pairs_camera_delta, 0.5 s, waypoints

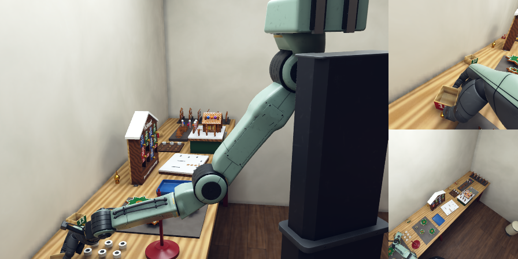R -446 438 1143, -53 85 7, -29 -26 92, 31, tips 20 21 148, 20 90 150, 8 52 79, -14 50 71. Base. Camera 1611, -2 -96 -28

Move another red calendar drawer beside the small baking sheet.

position x=+1 y=-46 z=-8 grip=-15 thumb thumb_x=+1 thumb_y=+15 thumb_z=-2 index index_x=+2 index_y=-15 index_z=-2 middle middle_x=+0 middle_y=+1 middle_z=-3 ring ring_x=+0 ring_y=+1 ring_z=-2
